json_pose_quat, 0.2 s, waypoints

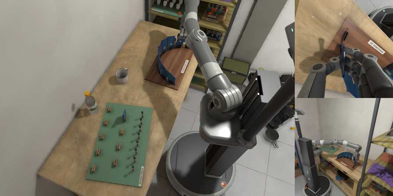R 308 -696 138, 11 13 -99, -31 95 9, 0, tips 0 -12 175, 30 8 178, 0 8 178, -30 10 178. Base. Camera 361 697 1338, 9 -55 -83, -99 -15 0
{"arm": {"position": [0.308, -0.696, 0.138], "rotation": [0.063, -0.152, 0.985, 0.058], "gripper": 0.000, "thumb": [0.000, -0.012, 0.175], "index": [0.030, 0.008, 0.178], "middle": [0.000, 0.008, 0.178], "ring": [-0.030, 0.010, 0.178]}, "base": [0.000, 0.000, 0.000]}

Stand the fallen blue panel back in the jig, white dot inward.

{"arm": {"position": [0.309, -0.696, 0.134], "rotation": [0.048, -0.152, 0.986, 0.054], "thumb": [0.000, 0.003, 0.168], "index": [0.030, -0.003, 0.173], "middle": [0.000, 0.003, 0.175], "ring": [-0.030, 0.001, 0.174]}}
